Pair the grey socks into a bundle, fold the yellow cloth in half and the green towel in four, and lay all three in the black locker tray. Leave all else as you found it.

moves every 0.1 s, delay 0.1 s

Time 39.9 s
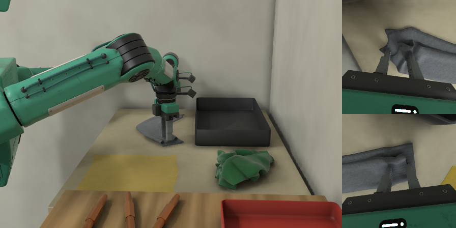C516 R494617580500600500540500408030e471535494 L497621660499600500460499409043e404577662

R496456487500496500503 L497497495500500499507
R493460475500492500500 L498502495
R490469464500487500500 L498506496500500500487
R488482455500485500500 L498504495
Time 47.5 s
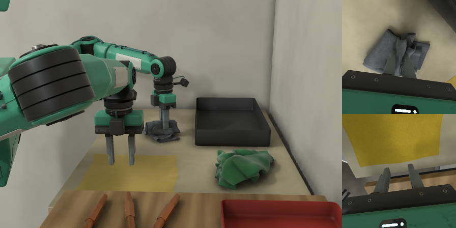C516 R466599482500600500600500494039e454529391 L491614598500600500540500408014e416551653

L506448506
L510454509e503481492
L511467511
L510480510
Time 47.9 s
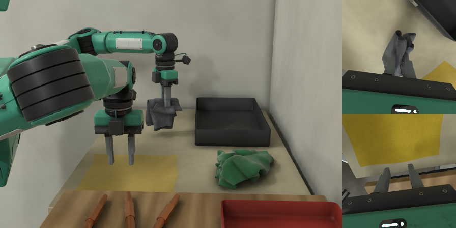C516 R466599482500600500600500494039e454529391 L493594600500600500540500408014e415543652

L505491506
hold
hold
hold
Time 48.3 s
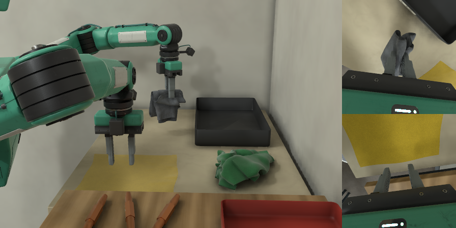C516 R466599482500600500600500494039e454529391 L496588603500600500540500408014e416541650

hold
hold
L499500499
hold
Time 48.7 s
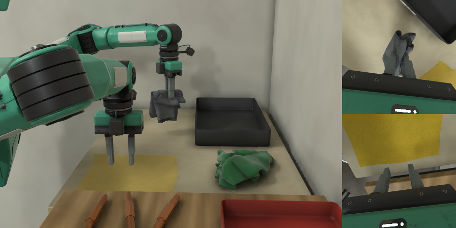C516 R466599482500600500600500494039e454529391 L496588603500600500540500408014e416541650

hold
L499499499
hold
hold
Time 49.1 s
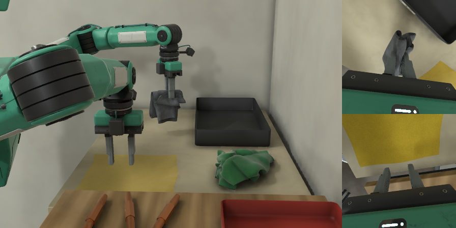C516 R466599482500600500600500494039e454529391 L496589603500600500540500408014e416541650

hold
L508497509503506499500
L519496518507513497500
L531495528511520495500
